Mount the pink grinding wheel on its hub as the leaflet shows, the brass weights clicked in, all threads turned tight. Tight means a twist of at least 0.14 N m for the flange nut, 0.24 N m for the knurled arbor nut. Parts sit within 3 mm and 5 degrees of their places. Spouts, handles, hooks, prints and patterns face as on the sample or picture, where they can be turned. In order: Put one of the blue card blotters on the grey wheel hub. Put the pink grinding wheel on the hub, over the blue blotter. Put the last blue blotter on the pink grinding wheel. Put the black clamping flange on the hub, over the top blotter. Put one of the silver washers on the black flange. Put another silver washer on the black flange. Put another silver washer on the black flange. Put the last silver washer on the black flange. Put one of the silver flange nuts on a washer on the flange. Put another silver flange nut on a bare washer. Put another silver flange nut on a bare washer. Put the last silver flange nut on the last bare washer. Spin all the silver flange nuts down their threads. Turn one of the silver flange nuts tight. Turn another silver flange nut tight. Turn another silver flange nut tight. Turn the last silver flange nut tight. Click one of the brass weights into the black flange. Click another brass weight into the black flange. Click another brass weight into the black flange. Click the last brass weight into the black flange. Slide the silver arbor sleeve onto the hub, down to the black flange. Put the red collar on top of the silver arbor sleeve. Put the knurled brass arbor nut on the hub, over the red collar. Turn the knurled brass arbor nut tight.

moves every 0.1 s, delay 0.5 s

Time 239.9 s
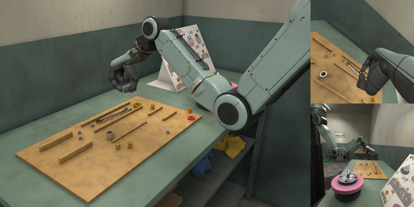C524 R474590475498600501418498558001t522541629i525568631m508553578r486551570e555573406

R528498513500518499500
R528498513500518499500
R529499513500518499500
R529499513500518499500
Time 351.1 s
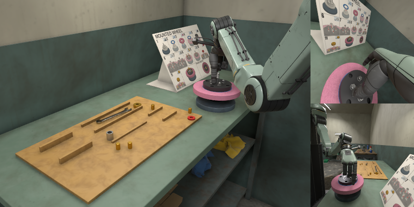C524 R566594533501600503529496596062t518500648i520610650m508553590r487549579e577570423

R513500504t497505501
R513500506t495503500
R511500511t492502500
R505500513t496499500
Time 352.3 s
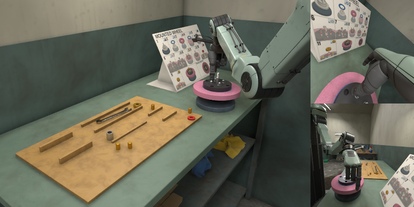C524 R568594545501600504529496596059t522503649i520610650m508553590r487549579e577564432

R510500489t500495500
R512500495t504498500
R514502497t501496500
R514502494
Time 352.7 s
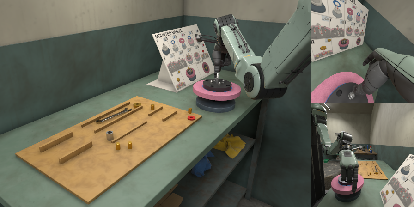C524 R572594546501600504530496595053t520509649i520610650m508553590r487549579e579565432

R510501489t497494499
R502500486
R494501485t496489499
R488500490t499489499
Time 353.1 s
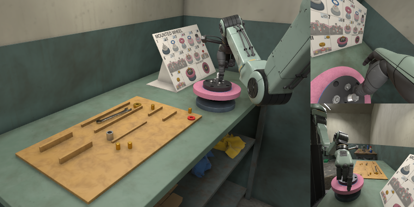C524 R576594541501600504529496595056t521506649i520610650m508553590r487549579e581567428

R487501495t502492500
R494501494t503497500
R503500491t502503501
R505499493t502506501
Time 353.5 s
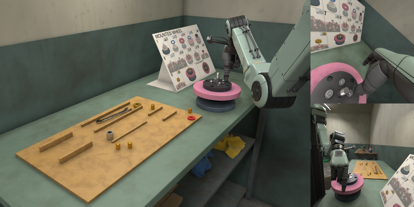C524 R581594538501600504530496595054t518508649i520610650m508553590r487549579e583570425

R502499497
hold
hold
hold
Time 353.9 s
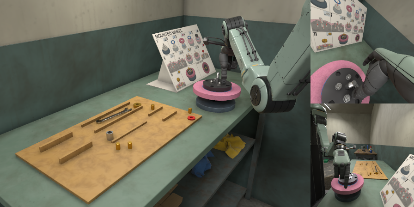C524 R577594534501600504529496596065t518497648i520610650m508553590r487549579e582571423

hold
hold
R493500500
R487501499
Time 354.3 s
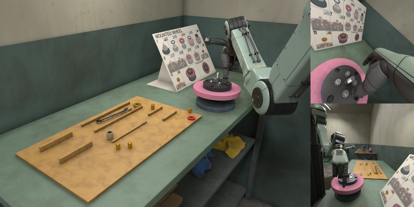C524 R578594532501600504529496596060t519502649i520610650m508553590r487549579e582572421

R490500494
R496500489
R494501488
R490501491t504494499
